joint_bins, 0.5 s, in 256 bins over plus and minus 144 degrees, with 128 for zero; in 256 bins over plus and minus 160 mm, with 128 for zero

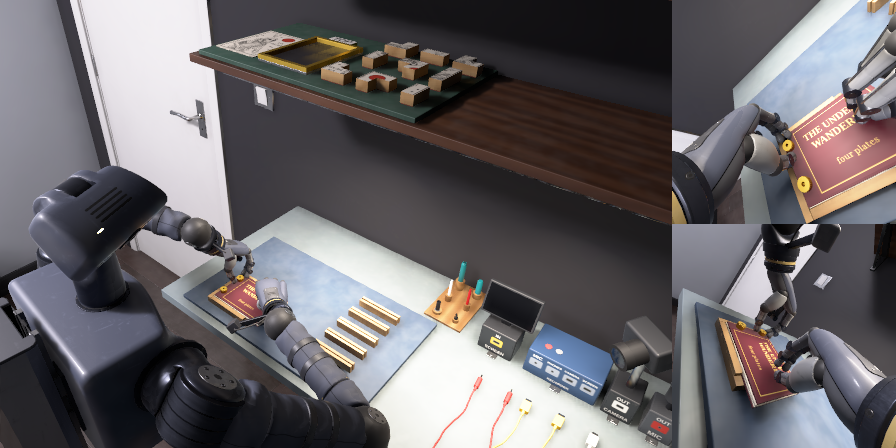R joints 51 25 -80 111 12 -33 45, 460 130 55, 29 47 -84, 43 72 55, 3, tips 15 38 124, 23 56 126, 6 56 125, -10 40 66, -22 39 59. L joints 79 68 -97 127 41 -65 74, 478 256 53, 0 -1 -100, -100 -3 0, 23, tips 15 -28 124, 23 -66 125, 7 -66 126, -10 -40 66, -21 -39 59. Torso joints 660. Base. Camera -145 -678 1002, 60 56 -57, 69 -72 3

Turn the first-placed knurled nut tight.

128 128 128 128 128 128 128 35 128 127 127 128 128 128 128 128 128 128 128 128 128 128 128 128 118 129 126 130 104 157 34 128 125 128 128 131 128 128 133 128 128 128 128 128 128 128 126 128 128 128
